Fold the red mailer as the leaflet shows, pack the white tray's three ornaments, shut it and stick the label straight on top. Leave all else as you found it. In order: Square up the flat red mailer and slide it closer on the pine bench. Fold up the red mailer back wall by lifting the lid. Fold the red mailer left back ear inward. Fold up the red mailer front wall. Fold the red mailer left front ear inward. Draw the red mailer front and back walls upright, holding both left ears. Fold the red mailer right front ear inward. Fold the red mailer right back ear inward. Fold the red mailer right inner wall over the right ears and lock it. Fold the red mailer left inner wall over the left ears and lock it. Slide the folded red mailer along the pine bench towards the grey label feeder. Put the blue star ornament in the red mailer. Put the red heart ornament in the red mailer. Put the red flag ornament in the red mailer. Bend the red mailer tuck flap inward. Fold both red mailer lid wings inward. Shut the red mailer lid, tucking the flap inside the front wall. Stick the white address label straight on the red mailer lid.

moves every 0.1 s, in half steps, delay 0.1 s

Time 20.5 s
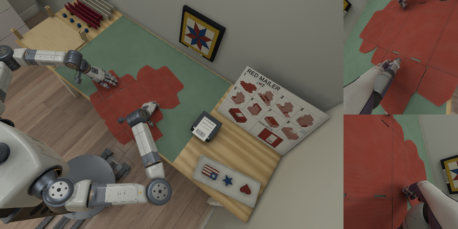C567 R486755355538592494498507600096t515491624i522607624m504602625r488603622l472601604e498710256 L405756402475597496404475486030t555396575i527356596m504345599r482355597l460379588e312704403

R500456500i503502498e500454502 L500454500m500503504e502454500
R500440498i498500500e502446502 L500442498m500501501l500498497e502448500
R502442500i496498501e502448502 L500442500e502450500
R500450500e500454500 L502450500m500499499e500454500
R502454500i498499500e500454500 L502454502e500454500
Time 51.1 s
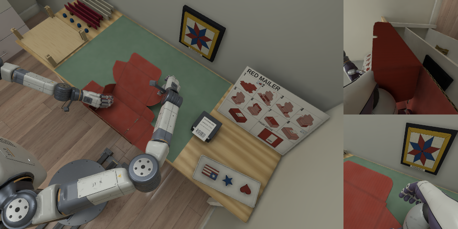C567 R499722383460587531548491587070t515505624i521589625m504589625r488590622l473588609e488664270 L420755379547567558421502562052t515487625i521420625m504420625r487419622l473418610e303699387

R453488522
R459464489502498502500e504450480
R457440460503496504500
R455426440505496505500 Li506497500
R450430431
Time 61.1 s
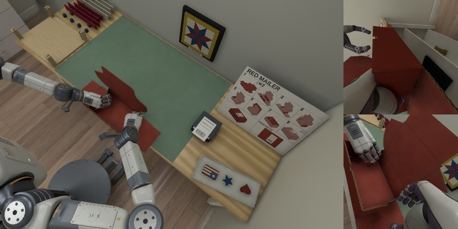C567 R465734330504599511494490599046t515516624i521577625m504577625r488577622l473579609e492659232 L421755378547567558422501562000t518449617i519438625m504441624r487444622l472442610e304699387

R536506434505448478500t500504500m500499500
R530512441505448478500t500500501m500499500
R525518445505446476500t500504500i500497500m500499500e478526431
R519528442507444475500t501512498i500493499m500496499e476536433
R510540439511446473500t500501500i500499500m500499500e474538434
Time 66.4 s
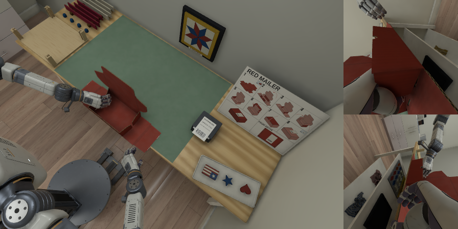C567 R469756297531579553420492559038t515520624i521573625m504573625r488574622l473576609e477668194 L421755378547567558421501562000t518449617i519438625m504441624r487444622l472442610e304699387

R511616495506492485500e457634472
R529618514e454656478
R551612531
R570600537509508495500
R584580535508514499500
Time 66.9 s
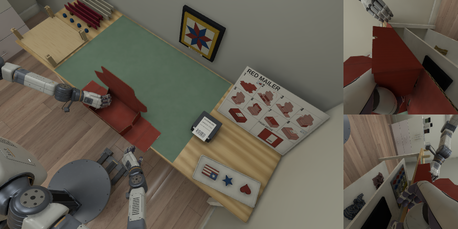C567 R468762302529577557413496549038t515520624i521573625m504573625r488574622l473576609e480673200 L421755378547567558422501562000t518449617i519438625m504441624r487444622l472442610e304699387

R588532521506518503500
R588478507505522507500
R572430505505518509500
R544398520505510509500r499499500 L493526507
R511390540507506509500r498499500
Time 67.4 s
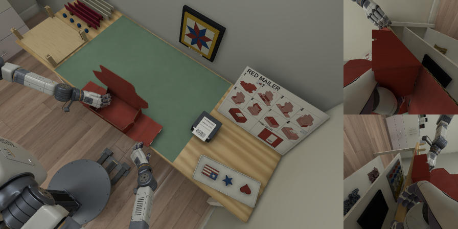C567 R478758307530575559417490554038t515520624i521573625m504573625r489575622l472577609e475687197 L421755379545567559421500561000t519450618i519438625m504442624r488444622l472442610e304699387

R494396550509506509500e517452508
R483404554511510509500l501498500e515466512
R475416557509510507500r498502500e512486516
R461432570507510505500r498503501l501497500
R454442581506508503500
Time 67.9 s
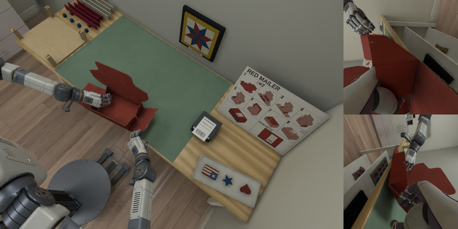C567 R475737317529573562420482558038t515520624i521573625m504573625r488570621l472578609e478678198 L421754379546566559421501561000t519450618i518438625m504443623r488444622l472442610e304700387

R447458584502504498500r498507502l501496500
R446470580499502492500r498510502
R446484578494500487500r498513502
R445496582490500483500l500495500 Lt500484492i502520492m500506498l500501500
R454514577486502482500r498516503
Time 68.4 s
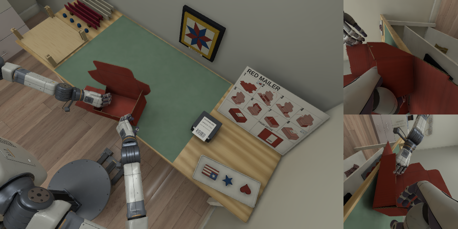C567 R463729333534571561421487560038t515520624i521573625m504573625r488562618l474579609e481690210 L421754379545567559420501560000t519450618i518438625m504444623r488444622l472442610e305699387

R466530566486502482500r498519505l498493501
R479546552490500487500r499517504l498496501
R494558532495500491500r501501500l499501500
R500554518500498496500r501496499l500503500
R500536512t501505500r501495499
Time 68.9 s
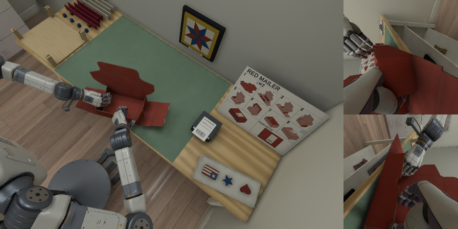C567 R458738344543571555421500562042t513515624i521573625m504573625r487578622l473574609e480706226 L421754379543569558420501560000t520451619i521439625m504444624r488444622l472443610e305698388

R499516510500498500500t503507500
Ri500499500
Rt503512499i500496500m500498500
R498504504t502516497i500495499r500501500l499501500
R496490501t502513498i500497499m500499499
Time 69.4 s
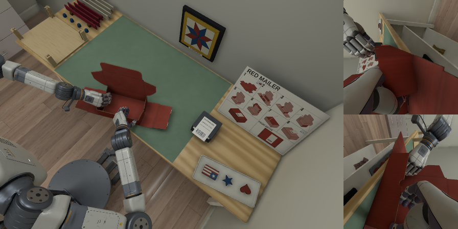C567 R458740345544570556421501561041t514516625i520571625m504572625r487574621l473576609e478708227 L421754379542570558419499559000t520451619i522439625m504444624r488444622l472443610e306697388

R496476503498496504500t502509499i501500500m500501500
R500472514490488513500t501504500i501501500m500502500
R509480527483478524500t500500501i501502500
R517488538473470535500t499496501i500504501m500502501
R518494547467470540500t498496501
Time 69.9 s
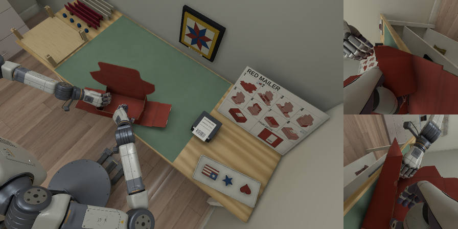C567 R458736347533578553416497555035t517522624i521571625m504573625r487575621l472576609e481704230 L421754379543570558420500559000t520451619i521439625m504444624r488444622l472443610e306698388

R509500537470478533500t499497500i500502500
R501502520482490518500
hold
hold
hold
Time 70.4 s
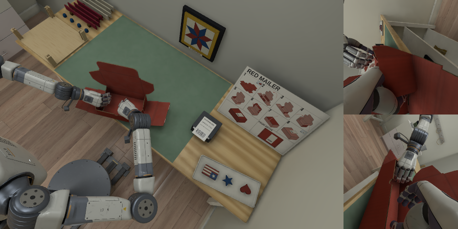C567 R459736352512590543412490545040t515519624i521574625m504574626r487575621l472576609e484702243 L421754379544569557420501560000t520451619i521439625m504445624r488444622l472443610e305698388

L501502504500500500500
hold
hold
hold
hold
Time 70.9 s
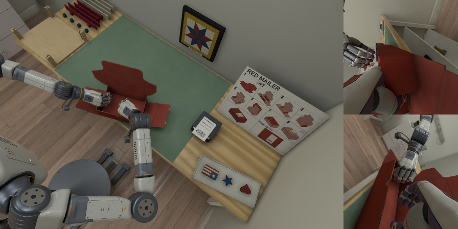C567 R459736352512590543412490546040t515519624i521574625m504574626r487575621l472576609e484702243 L421754379543570557420501560000t521450619i522439625m504444624r488444622l472443610e305697388

hold
R501508506487498506500 L492524497506504499500
R500516512472498511500 L486540496508504497500
R498536518456498515500 L486542496508504497500
R498558520444500513500
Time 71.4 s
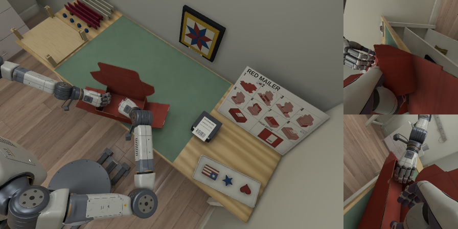C567 R459738353508594533412491546040t515519624i521574625m504574626r487575621l472576609e483702247 L421754379546568557421502561000t521450619i522438625m504444624r488444622l472443610e304698388

R500578516438500514500 L492532497
R499578508440500513500 L492526497
R497560494452500510500
R492538481467502506500
R483518472483510504500t500501500
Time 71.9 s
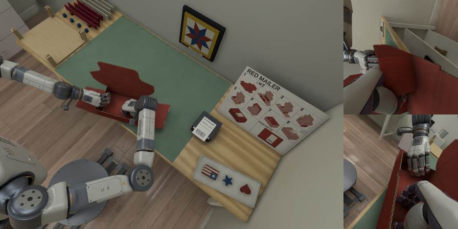C567 R457753352497599489412503547040t515519624i521574625m504574625r487575621l472576609e479703268 L420754379546569556421502562000t520450619i522439625m504444624r488444622l472443610e304697388

R474510467494518503500m500501500 L492526497
R468506466500522502500m500502500 L493526495
R468504468500524500500m500503500 L489526493
R466504468500526500500m500503501e511502445
R464502467500526500500e511498445 Li498519493r501505498
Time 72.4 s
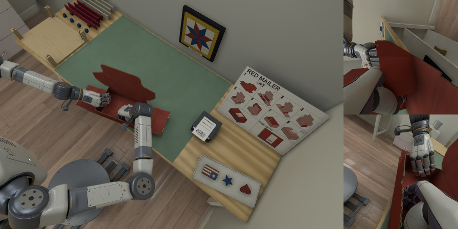C567 R451754345494599486420504560039t514519624i521574625m504574625r487575621l472576609e480705260 L420754379546568557421501562000t520451619i522439625m504442624r487444622l472443610e304697388

R460502467500526500500
R458502469500528500500t504500500 Lt500482490l501501499
R455504470500528502500m500502501
R457504474500528502500t507502500
R470504482500520500500t508503500
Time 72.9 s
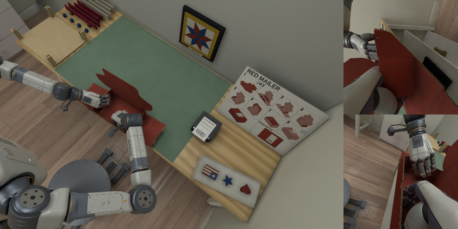C567 R442754338491599487435504576041t511518624i521574625m504574625r487575621l472576609e482705249 L420754377547568556423501563000t518455621i521443625m504441625r487441623l472441610e304697388

R485502494 L491526507
R501490508504502497500t509503500 L491534509
R510470517509500493500t510503500m500502501 L491542509
R512436518518500486500m500502501 L491544509
R513412510525500481500t503501500m500499499r500499500l500499500
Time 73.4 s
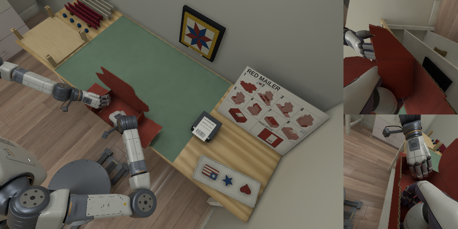C567 R441750338494599492439503579040t517520624i521574625m504576626r487575621l472576609e482705246 L420755377547568556423501563000t518455621i521443625m504442625r488442623l473443609e303698387

R516414502527500479500t498504500i500498500m500497499
R521436491525498481500t497508499i500496500m500496499
R537460474524492483500t497509498i500495499m500496499
R558472455527486481500t498496500i500501500m500499500
R574484439527480481500m500501500
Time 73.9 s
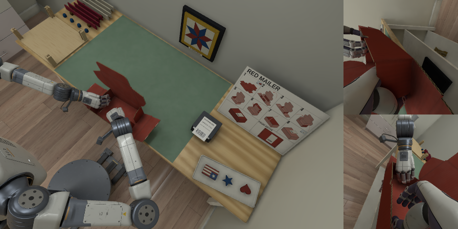C567 R447734336509599513437496577026t516529623i521570625m504572625r487574621l472576609e486697238 L420755377547568556422502563000t518456621i520443625m504443624r488445622l473443609e303699387

R582494428525478479500t499488502 L493538507
R574508423521480478500t499488502
R561518419519484478500t500490502
R545530411517488480500t500493501
R538536408514490482500
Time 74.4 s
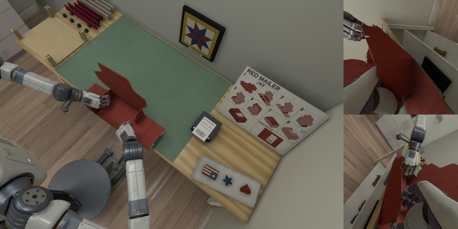C567 R463734318523591534425494566041t514517625i521574625m504573625r487574621l472576609e484683211 L420755377547568556422501563000t518456621i520443625m504443624r488444622l473443609e304698387

R525530433508494487500t500502499
R512516471t501505499
hold
Rt500503500
hold
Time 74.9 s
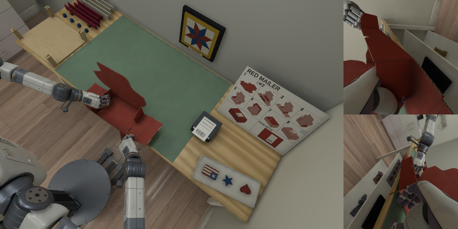C567 R467738307528587539422497563039t515520624i521573625m504573625r487574621l472576609e479670198 L420755377547568556422502563000t518456621i520443625m504443624r488445622l473443609e303699387

R501502504500500500500i500499500
R501494504t500498500i500501501m500502500r500502500l500502500
R504458502i500502500
R506422501i500502500
R501424508498500504500
R493454523493500507500
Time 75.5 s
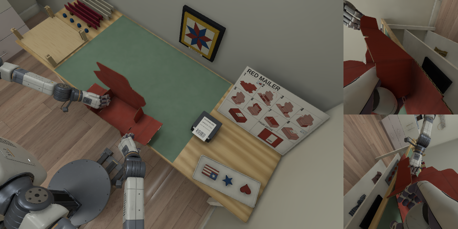C567 R468730307528587540422497563041t515519624i521575625m504575625r487576621l472577609e478666197 L420755377547568556422502563000t518456621i520443625m504443624r488445622l473443609e303699387

R482478560484502514500
R472486593477502519500e546606613
R462490614473502521500e548614649
R457496618473502519500
R453508617476502517500
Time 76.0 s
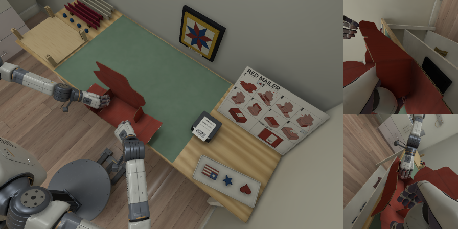C567 R462723320518594528423496564042t515518624i521575625m504575625r487576621l472577609e485681213 L420755377547568557422502563000t518456621i520443624m504443624r488445622l473443609e303699387

R454518613480500514500
R460528596485500510500
R470534575489500509500
R484552550491500507500
R492570535493500505500 L493536507
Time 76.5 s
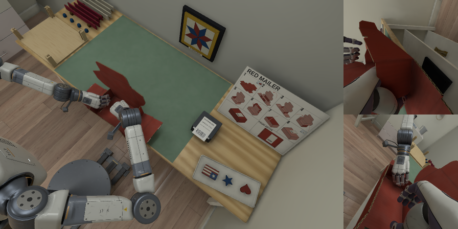C567 R451727342508599513424498565042t515518624i521575625m504575625r487576621l472578609e487695246 L420755377547568556422502563000t518456621i520443624m504443624r488445622l473443609e303699387

R497592522496500503500 L495530505506494501500
R500600514 L495522505506492501500
R501590508 L500518504506490501500
R501570504500500500500 L504516500
R500556502 L506514499
